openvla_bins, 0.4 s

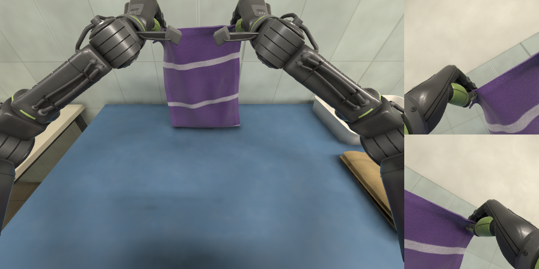R 93 -302 462, -16 -19 97, 0 -98 -19, 0, tips 16 42 125, 21 53 126, 3 50 127, -13 47 122, -28 49 109. L -115 -303 461, 14 -20 97, 1 98 20, 0, tips 15 -38 123, 22 -47 125, 4 -45 124, -12 -47 122, -28 -49 109. Base. Head 0 42. Camera 1249, 0 -74 -67

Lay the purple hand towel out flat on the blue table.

128 168 131 120 128 128 0 128 128 128 128 128 128 128 128 128 128 128 128 128 128 128 128 168 131 120 128 128 0 128 128 128 128 128 128 128 128 128 128 128 128 128 128 128 128 128 128 128 128
